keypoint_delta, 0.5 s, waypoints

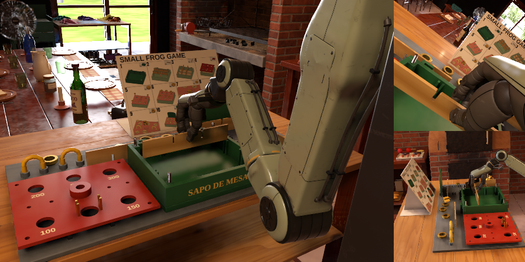R -12 402 911, -11 99 13, -52 -17 84, 1, tips 20 46 148, 31 66 149, 8 66 149, -13 52 67. Base. Camera 522, 1 39 92, 100 -3 0

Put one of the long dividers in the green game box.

R500503500498499504502500496t501518493i498491497m499492497r500500500 B500500500
